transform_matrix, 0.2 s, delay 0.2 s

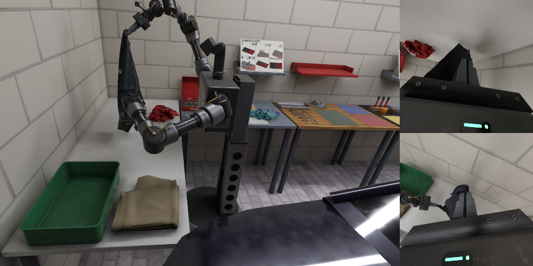R 567 -149 1487, 74 21 -64, 50 -80 32, 3. L 571 59 1004, 25 -67 -70, 94 34 1, 2. Base. Camera 334 1353 1626, -13 -88 -46, -99 11 7
right matrix: 0.443 0.502 0.743 0.567 0.559 -0.802 0.208 -0.149 0.701 0.323 -0.636 1.487; gripper: 0.003
left matrix: -0.232 0.939 0.253 0.571 0.662 0.343 -0.666 0.059 -0.712 0.013 -0.702 1.004; gripper: 0.002
base: 0.000 0.000 0.000

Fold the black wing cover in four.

right matrix: 0.387 0.616 0.686 0.588 0.721 -0.666 0.191 -0.195 0.575 0.421 -0.702 1.473
left matrix: -0.121 0.970 0.213 0.593 0.820 0.218 -0.529 0.120 -0.559 0.111 -0.822 1.053; gripper: 0.003
